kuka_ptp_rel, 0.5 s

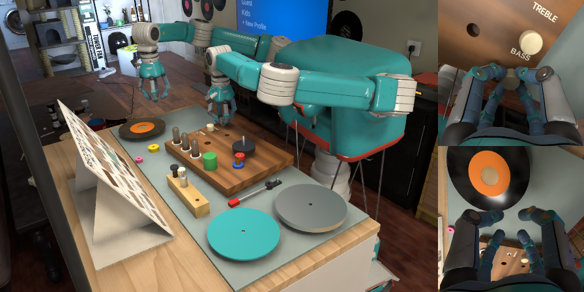R joints 103 56 -74 71 -77 100 57, 572 -265 139, 0 0 -100, -95 31 0, 31, tips 0 -22 123, 22 0 123, 0 22 123, -22 0 123. L joints 112 9 -73 76 -79 90 83, 389 -118 67, 0 -1 -100, 99 -11 0, 18, tips 0 16 122, 16 0 122, 0 -16 122, -15 0 123. Torso joints 275. Base. Camera 823 894 584, -33 -81 -49, -91 41 -6

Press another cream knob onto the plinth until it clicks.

R: GRIP(31.2)
L: PTP_REL {A1 -0.59, A2 -0.09, A3 -0.49, A4 0.42, A5 -0.47, A6 -0.59, A7 0.24}
L: GRIP(3.6)
